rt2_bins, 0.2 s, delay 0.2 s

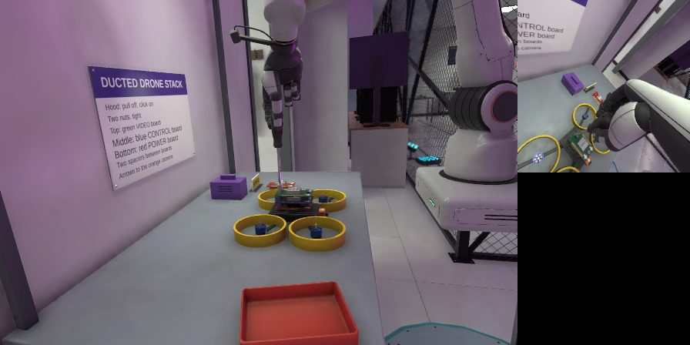R 572 71 1142, -1 1 -100, 34 -94 -1, 26, tips 22 41 176, 34 88 178, 9 89 178, -14 57 85, -30 57 77. Base. Camera 383 887 1215, 28 -93 -25, -96 -27 -8

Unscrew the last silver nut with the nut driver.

0 128 128 129 128 128 187 235 128 128 128 128 128 128 128 128 128 128 128 127 128 128 127 128 128 128
